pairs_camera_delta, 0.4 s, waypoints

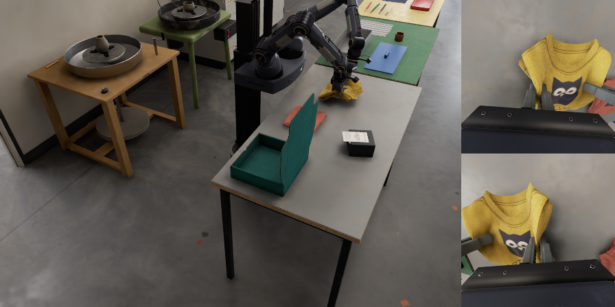R 602 -333 2142, 19 55 81, -46 78 -42, 8. L 671 -409 2227, -12 90 42, -49 31 -81, 8. Base. Camera 1221, -4 -76 -65

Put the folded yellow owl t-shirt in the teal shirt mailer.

R: position x=-6 y=-100 z=-87 rotation rx=-1.4 ry=-0.5 rz=+0.7 | L: position x=-4 y=-101 z=-84 rotation rx=+1.4 ry=+0.4 rz=-0.8 grip=-1
